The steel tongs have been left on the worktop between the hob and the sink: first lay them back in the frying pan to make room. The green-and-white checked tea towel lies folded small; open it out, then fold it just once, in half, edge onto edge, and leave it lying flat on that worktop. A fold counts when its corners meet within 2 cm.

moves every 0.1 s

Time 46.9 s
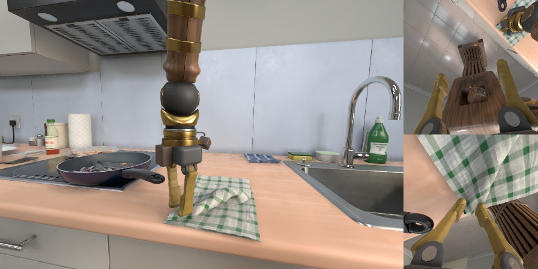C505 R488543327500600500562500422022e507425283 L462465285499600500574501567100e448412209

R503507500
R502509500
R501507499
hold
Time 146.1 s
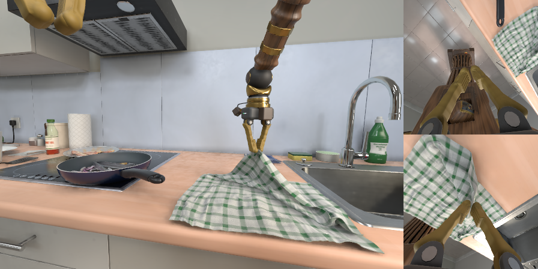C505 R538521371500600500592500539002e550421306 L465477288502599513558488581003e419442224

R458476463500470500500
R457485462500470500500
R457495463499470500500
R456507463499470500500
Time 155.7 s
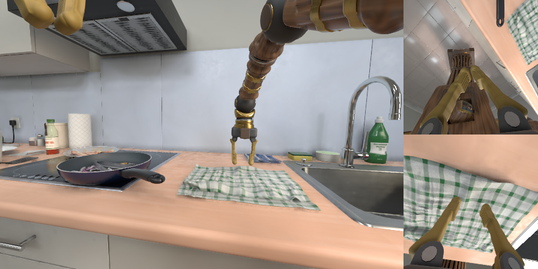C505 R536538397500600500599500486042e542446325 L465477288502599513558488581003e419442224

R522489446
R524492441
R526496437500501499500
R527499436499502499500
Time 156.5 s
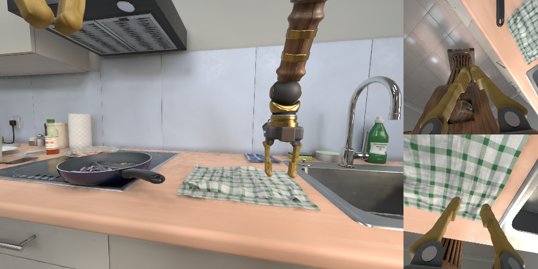C505 R553535356500600501599500483042e552420305 L465477288502599513558488581003e419442224

R514500467
R510500478
R506500488
R504499494
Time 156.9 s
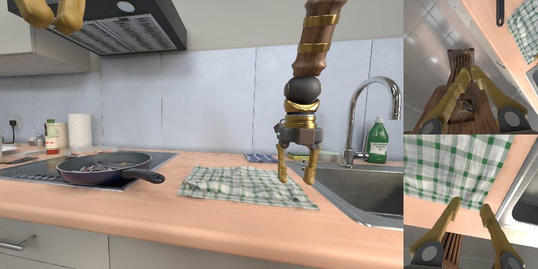C505 R556535347500600501598500482042e555417301 L465477288502599513558488581003e418442224

hold
hold
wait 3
R502499500
hold
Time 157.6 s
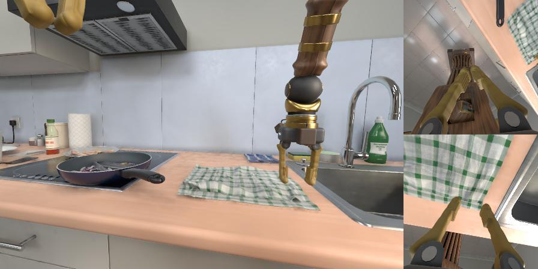C505 R557535346500600501598500482042e555417300 L465477288502599514558488581003e418442224

hold
hold
R501503498500501500489
R501507498
R501514497
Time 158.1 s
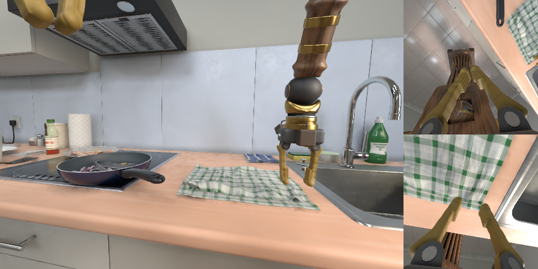C505 R557536346500600500598500482031e555417301 L465477288502599514557488581003e418442224

R501518497499500500500
R501520497
R501519498
R501514498
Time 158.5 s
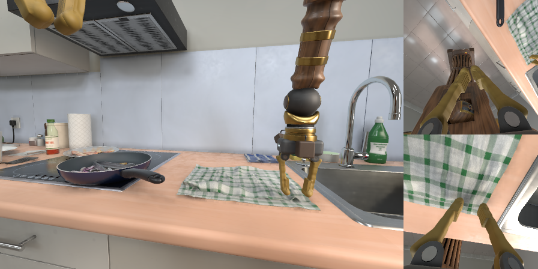C505 R556542346500600499598500482031e555421306 L465477288502599514558488581003e418442224

R501509498
R501504498
hold
hold
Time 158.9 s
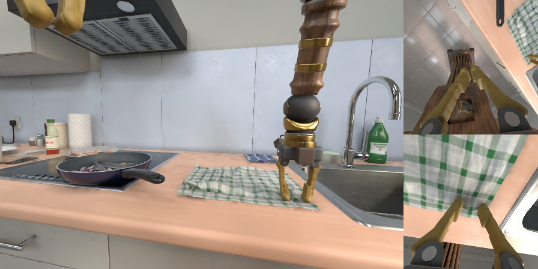C505 R556546346500600499598500482031e555423308 L465477288502599514558488581003e418442224

hold
R502499499501500500490
R502499499501500500490
R502499499500500500490
R502499499500500500490
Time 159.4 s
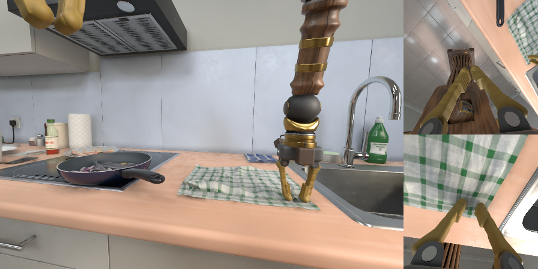C505 R556546346500600500598500482017e555423308 L465477288502599514558488581003e418442224

R502499499500500500492
R502499499500500500489
hold
hold
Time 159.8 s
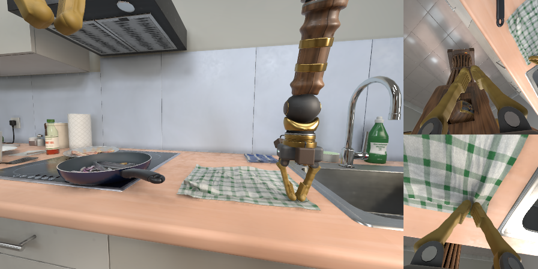C505 R556546346500600500598500482002e555423308 L465477288502599514558488581003e418442224

hold
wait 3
R501496498
R501492497
R501485495
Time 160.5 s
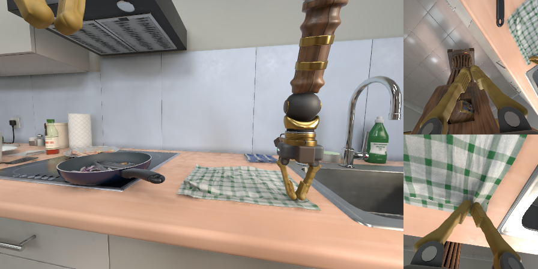C505 R556545345500600500598500482002e555422307 L465477288502599513558488581003e418442224

R502481493
R502482493
R502486494
R501491497
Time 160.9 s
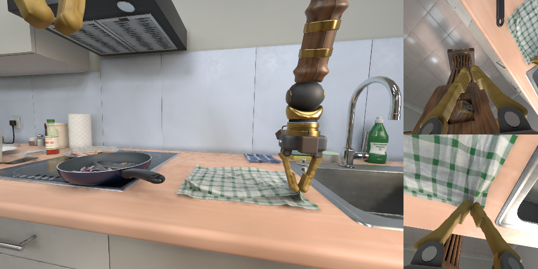C505 R556539343500600500598500482002e555418303 L465477288502599513558488581003e419442224

hold
hold
hold
R503499496
R504500493
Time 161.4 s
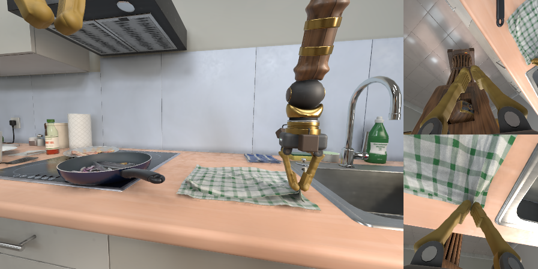C505 R556538343500600500598500482002e555418302 L465477288502599513558488581003e419442224

R506501489
R507502487
R505505489
R503509492
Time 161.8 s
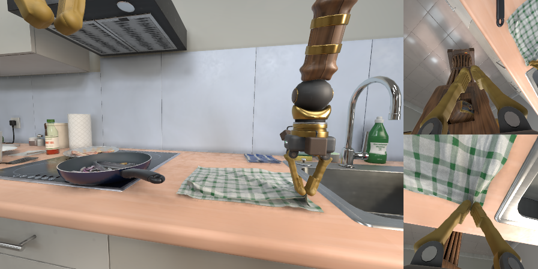C505 R558540339500600500598500482002e556417301 L465477288502599514558488581003e418442224

R500513496
R498515498
R498513500
R499509500
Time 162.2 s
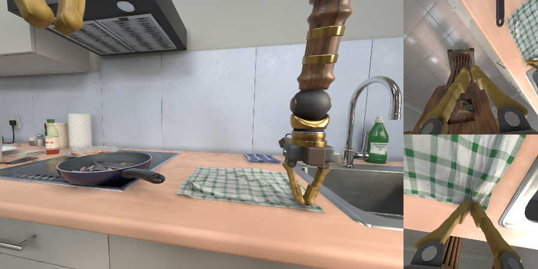C505 R557544339500600499598500482002e556420305 L465477288502599514558488581003e418442224

hold
hold
hold
R502498496
R503498494
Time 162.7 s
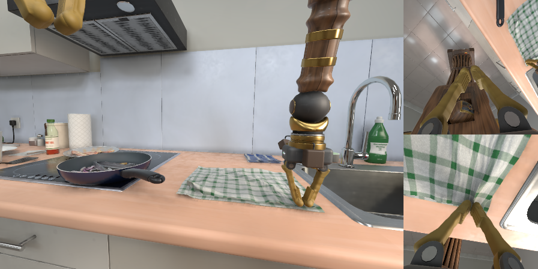C505 R556545339500600500598500482002e556421306 L465477288502599514558488581003e418442224

R503499493
R503501494
hold
hold
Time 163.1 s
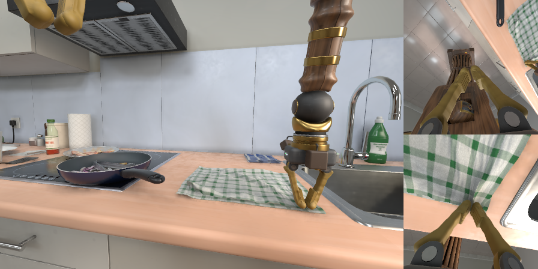C505 R557546337500600500598500482002e557420305 L465477288502599514558488581003e418442224

hold
hold
R502500499
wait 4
R502500499500500500528
hold
hold
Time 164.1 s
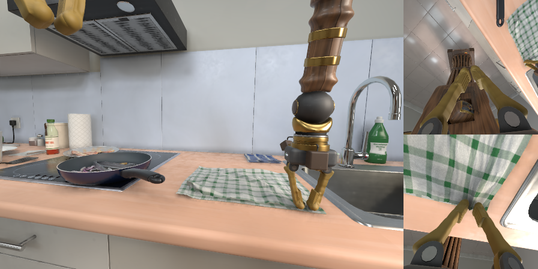C505 R557546337500600499598500482019e557420305 L465477288502599513558488581003e418442224

hold
hold
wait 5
R502497499500500500510
R501493499
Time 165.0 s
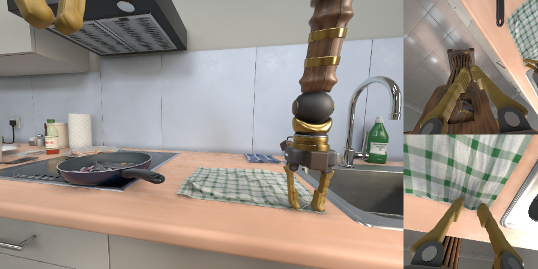C505 R557546337500600499598500482030e557420305 L465477288502599514558488581003e418442224

R498487500
R493482501
R486477503500499500500
R478475506500497500500
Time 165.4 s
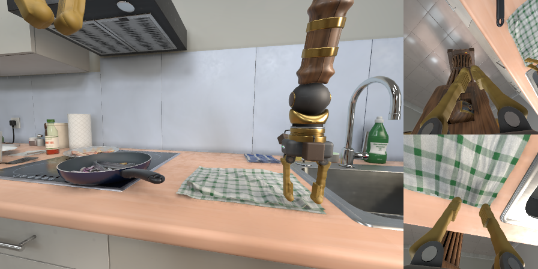C505 R555542337500600499598500482040e554417301 L465477288502599513558488581003e418442224

R468476510501495500500
R459479513501492500500
R451485516500489500500
R446491519500487500500
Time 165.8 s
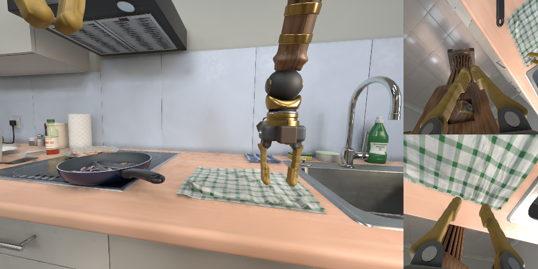C505 R541533342500600500600500490040e545415296 L465477288502599514558488581003e418442224

R443496521500486500500
R441499522500485501500
R441499522500484501500
R441499523501484501500
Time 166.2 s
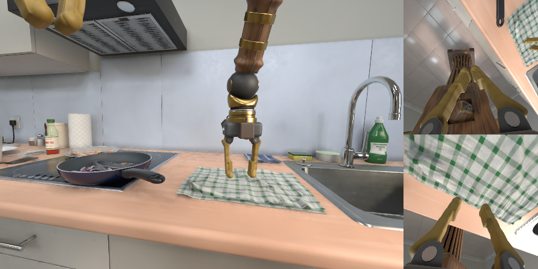C505 R520532350501600499600499508040e533419298 L465477288502599514558488581003e419442224

R443499522501484501500
R446499521501485501500
R453500518500487501500
R462500514500490501500
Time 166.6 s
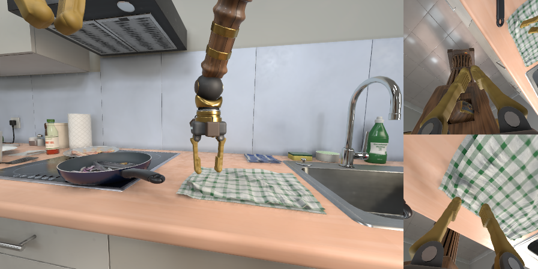C505 R501532357501600500596499526040e524425302 L465477288502599514558488581003e419442224

R473499510501493501500
R482499506501495501500
R491499503
hold
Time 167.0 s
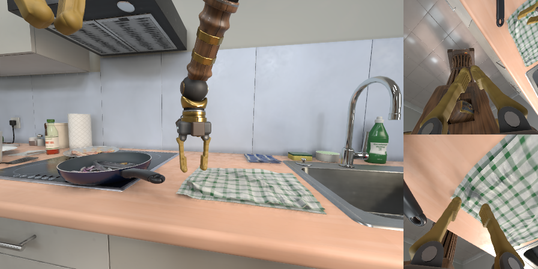C505 R492532360500600500594500533040e521429303 L465477288502599514558488581003e419442224

hold
hold
R501499498500495500500
R501500498500489500500
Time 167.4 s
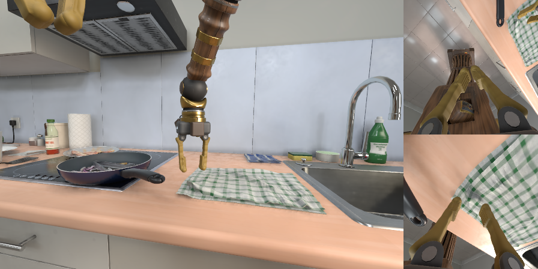C505 R492533360500600500593500536040e521429304 L465477288502599514557488581003e419442224

R501502497500480500500
R502504496500472500500
R502505495500464500500
R502505495500461500500
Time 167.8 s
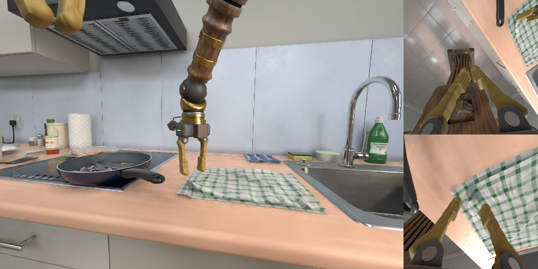C505 R492534359500600500575500566040e524429306 L465477288502599514558488581003e419442224

R501505495500461500500
R501506496501463500500
R501508496501470500500
R501511496500478501500
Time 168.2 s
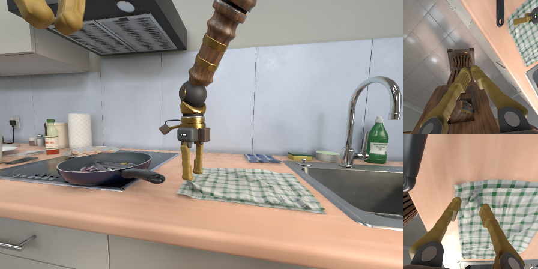C505 R492537358500600500542499591040e528430309 L465477288502599514558488581003e419442224

R501514497500487501500
R502515498
R502513498
R501508499
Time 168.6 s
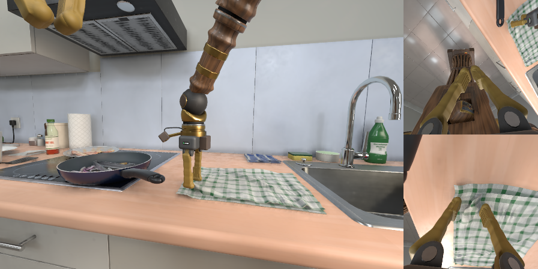C505 R492541358499600500534500594040e528432311 L465477288502599514557488581003e419442224

R501504499
hold
hold
hold
R502499498500500499460
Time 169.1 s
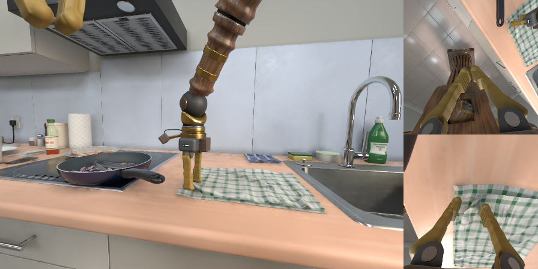C505 R492543358499600500534500594040e528433312 L465477288502599514558488581003e419442224

hold
hold
hold
R501499499
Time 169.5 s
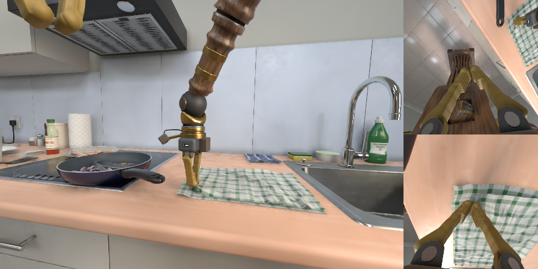C505 R492543358500600500534500594000e528433312 L465477288502599513558488581003e419442224

hold
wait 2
R502500501500500501520
R502501503
R503503506
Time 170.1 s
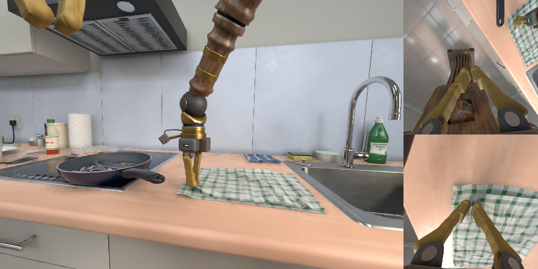C505 R492543359500600500534500594005e528434312 L465477288502599514558488581003e419442224

R503504507
R502505506
R502506503
hold
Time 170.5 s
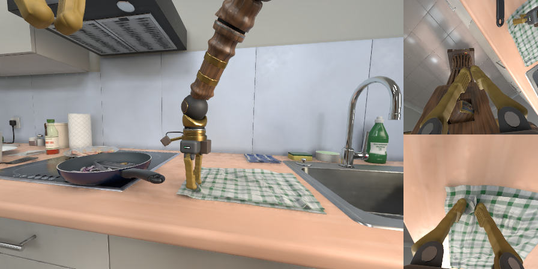C505 R493545361500600500534500594020e528436314 L465477288502599514558488581003e418442224

hold
hold
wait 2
R501494499500501500512
R501489498
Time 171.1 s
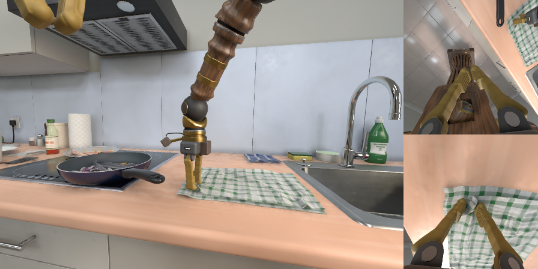C505 R493545361499600500535500594021e528436314 L465477288502599513557488581003e419442224

R502483497500505500500
R503481495500510500500
R504485494500521500500
R506491492500532500500
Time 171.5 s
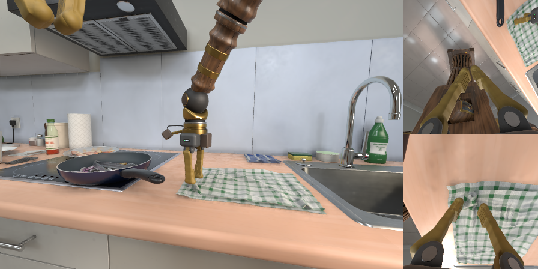C505 R493540361499600500545500589032e529432311 L465477288502599513558488581003e419442224

R507497491500539499500
R507499491500543499500
R507499491500544499500
R507499492500543500500
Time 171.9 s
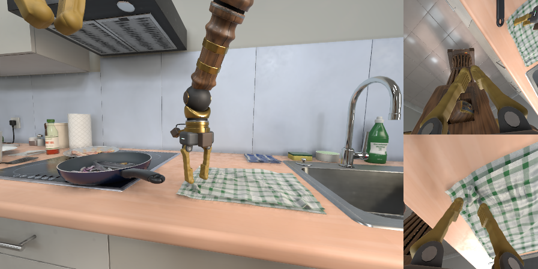C505 R495539358500600500582500557032e524430307 L465477288502599513558488581003e419442224

R507501492500539500500
R507505493500532500500
R505510495500521500500
R503514497
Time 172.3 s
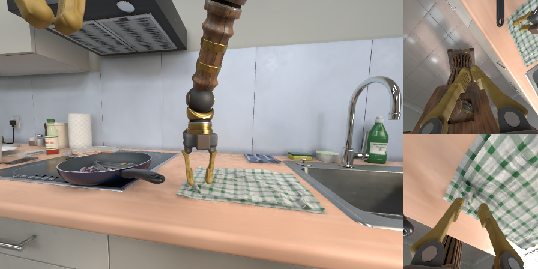C505 R497541356500600500598500519032e520430304 L465477288502599513558488581003e419442224

R501515499500504500500
R501512499
R501507499
hold
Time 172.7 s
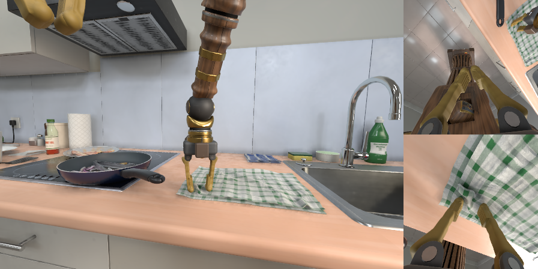C505 R497545356500600500599500516032e519433306 L465477288502599514558488581003e419442224

hold
hold
R502500498500500500468
hold
hold
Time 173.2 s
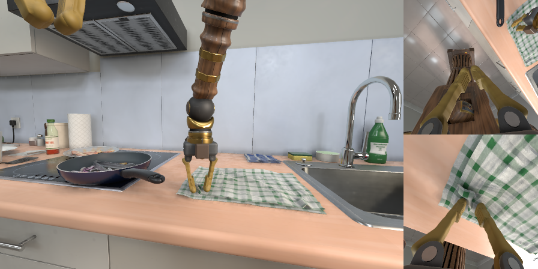C505 R497546356500600500599500516011e519433306 L465477288502599514558488581003e419442224

hold
R501499499
hold
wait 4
R500496498501502500500
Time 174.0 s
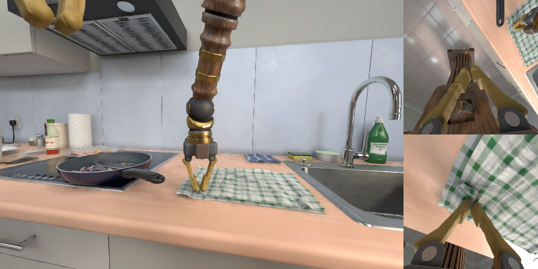C505 R497546356500600500599500516002e519433306 L465477288502599514558488581003e419442224

R499493496501504500500
R497486494501508500500
R496482492500511500500
R496483492500511500500
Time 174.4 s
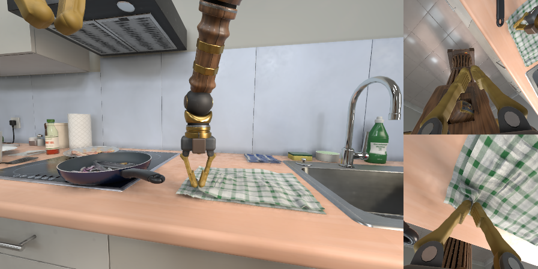C505 R496542355500600501600500508002e518430303 L465477288502599513558488581003e419442224

R497487494500509500500
R499492496
hold
hold
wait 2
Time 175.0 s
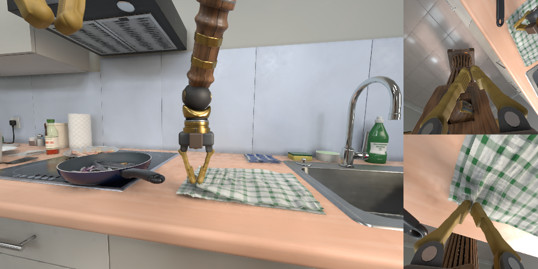C505 R495539353500600500600500500002e517429300 L465477288502599513558488581003e419442224

hold
R501499499
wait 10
R501499499500499503500
R501499499499497506500
R500499499497494510500
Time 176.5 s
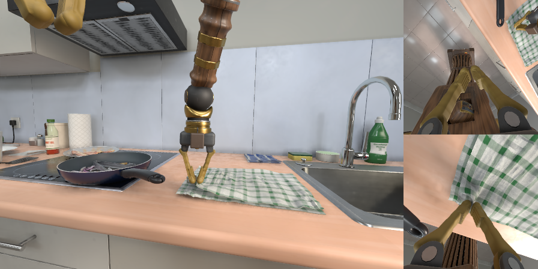C505 R495539353496600500600504502002e519428301 L465477288502599514558488581003e419442224

R500500499496491514500
R500500499495488517500
R501500499495487519500
R501499499495487520500
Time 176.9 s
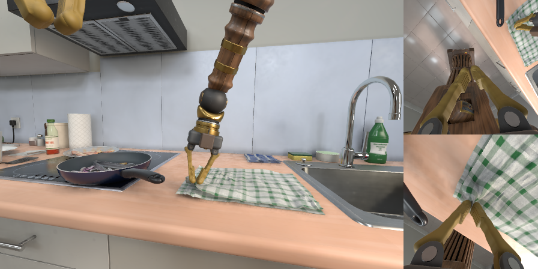C505 R494539353480598493597521514002e534428310 L465477288502599514558488581003e418442224

R501499499495487520500
R501499499494487520500
R500499499494487520500
R501499499494487520500
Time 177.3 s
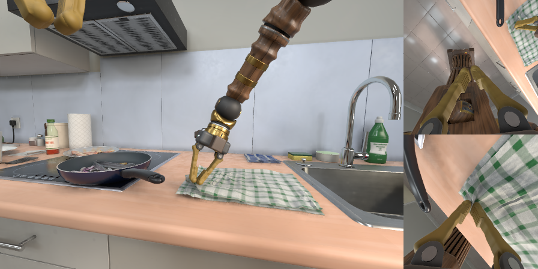C505 R494539353457588479584547527002e552435319 L465477288502599514558488581003e418442224

R501499499495487520500
R501499499495488519500
R501499499496489518500
R502498499496491514500
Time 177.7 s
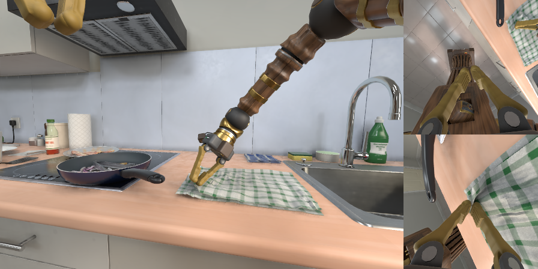C505 R494539353444577468569564534002e565446325 L465477288502599514558488581003e418442224

R502498499497493511500
R502498498
hold
hold
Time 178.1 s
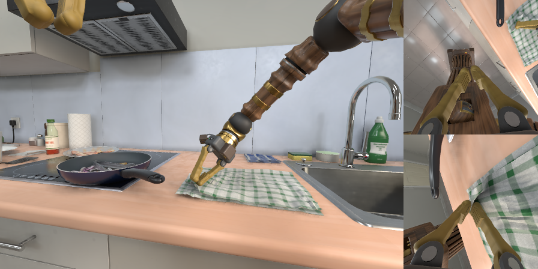C505 R494539353439570463560571536002e568451327 L465477288502599514557488581003e418442224

hold
hold
R502498499501500500530
R503497499
R505495500
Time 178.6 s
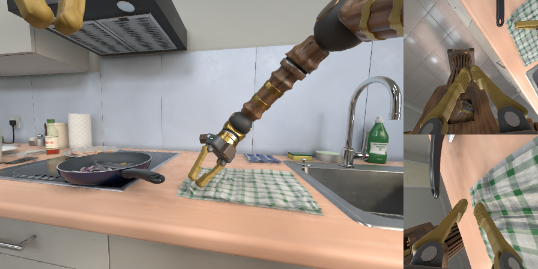C505 R494539354439570463560571537025e569451327 L465477288502599513558488581003e419442224

R507491502
R511485504e486499502
R514479506e488497501
R514478506e490498501
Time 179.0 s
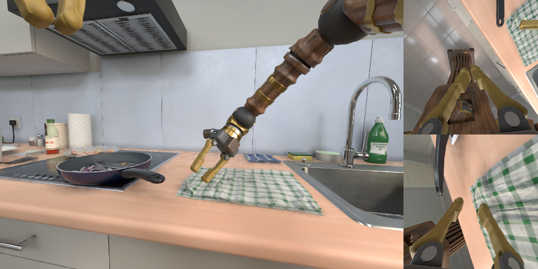C505 R497535355439570463560571537032e570448326 L465477288502599513558488581003e419442224

R511482504
R508489502
hold
hold
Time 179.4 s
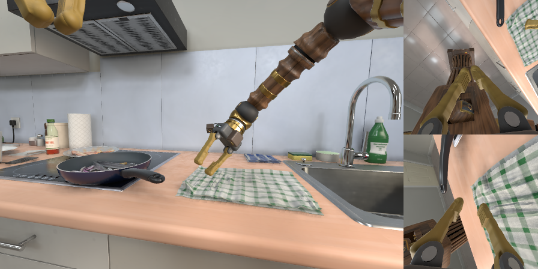C505 R499531357439570463560571537032e572446324 L465477288502599513558488581003e419442224

hold
R501499498502499497490
R499501499504497494500
R496503499509495489500
R493506500513493484500
